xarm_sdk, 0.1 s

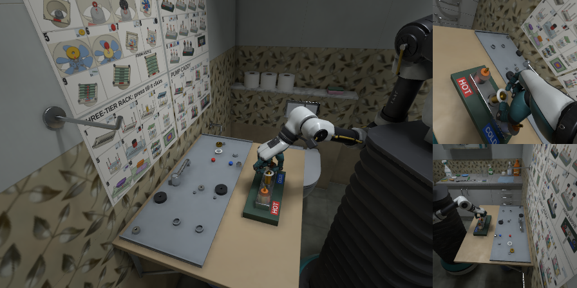R 351 -257 110, 0 0 -100, 100 0 0, 17, tips 17 24 107, 17 68 108, 6 44 64, -10 42 58, -22 41 52. Base. Camera 623 308 638, -13 -83 -55, -98 18 -3
arm.set_servo_cartesian([350.8, -256.8, 109.8, 179.9, -0.1, 89.8])
arm.set_gripper_position(151)
arm.move_thumb(16.7, 24.3, 106.9)
arm.move_index(16.9, 68.5, 108.4)
arm.move_middle(6.2, 44.2, 64.4)
arm.move_ring(-9.8, 42.2, 57.6)
arm.move_little(-21.9, 40.7, 52.3)
base.move(0.0, 0.0, 0.0)

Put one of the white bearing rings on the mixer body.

arm.set_servo_cartesian([350.9, -256.4, 111.7, 179.9, -0.1, 89.8])
arm.set_gripper_position(23)
arm.move_thumb(17.7, 26.3, 105.9)
arm.move_index(17.9, 65.5, 106.4)
arm.move_middle(6.1, 44.0, 64.8)
arm.move_ring(-9.9, 42.5, 58.0)
arm.move_little(-21.7, 40.7, 52.2)
base.move(0.1, -0.1, 0.0)
